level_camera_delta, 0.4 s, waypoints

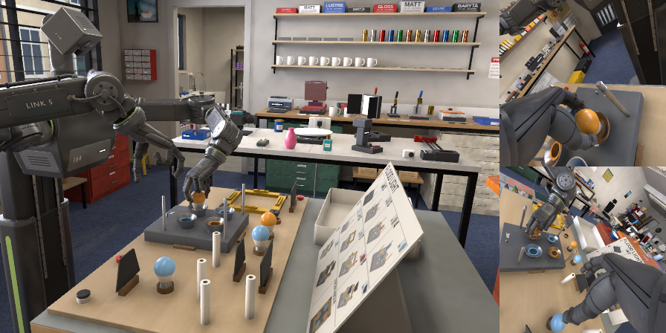R -190 227 770, 0 100 0, 87 0 48, 68, tips 13 -1 105, 20 80 105, 5 79 105, -8 34 55, -18 33 50. L -142 372 1039, 0 100 0, 77 0 64, 39, tips 12 -13 104, 21 -65 105, 5 -65 105, -9 -36 47, -18 -35 43. Base. Camera 476, 1 26 97, 100 -3 0

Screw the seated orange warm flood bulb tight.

R500500501500500500499t500501500i500500500m500500500r500500500l500500500 L501500500500416499506t501503500i500496500m500496500r500500500l500500500 B500500500
